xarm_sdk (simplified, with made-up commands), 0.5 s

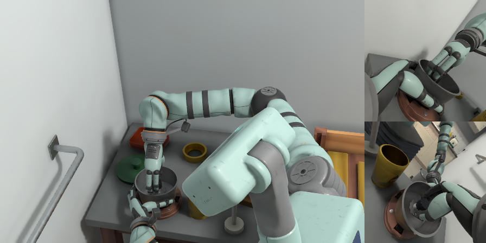R 534 -262 69, 1 0 -100, -31 95 0, 30, tips 12 18 104, 18 61 106, 4 61 105. L 530 -246 49, -8 -98 -17, -100 8 0, 81, tips 12 12 103, 17 -100 98, 3 -98 101. Base. Camera -81 553 1072, 42 -66 -62, -86 -50 -5
right.set_servo_cartesian([534.1, -262.0, 68.9, 180.0, 0.5, -161.8])
right.set_gripper_position(321)
right.move_thumb(12.3, 17.8, 104.4)
right.move_index(17.6, 60.9, 105.7)
right.move_middle(3.9, 60.7, 105.0)
left.set_servo_cartesian([530.3, -246.0, 48.6, 179.0, -80.1, -93.8])
left.set_gripper_position(850)
left.move_thumb(12.1, 12.3, 102.5)
left.move_index(17.4, -100.0, 97.9)
left.move_middle(3.2, -97.9, 101.3)
base.move(0.0, 0.0, 0.0)

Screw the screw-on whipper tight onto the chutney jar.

right.set_servo_cartesian([533.0, -261.6, 69.6, 180.1, 0.3, -98.8])
right.set_gripper_position(307)
right.move_thumb(12.4, 19.2, 104.4)
right.move_index(17.6, 58.9, 105.7)
right.move_middle(3.9, 59.7, 105.0)
left.set_servo_cartesian([530.1, -246.5, 48.8, 179.0, -80.1, -93.7])
left.move_thumb(12.5, 7.5, 104.5)
left.move_index(17.5, -97.0, 99.4)
left.move_middle(3.5, -95.5, 102.1)
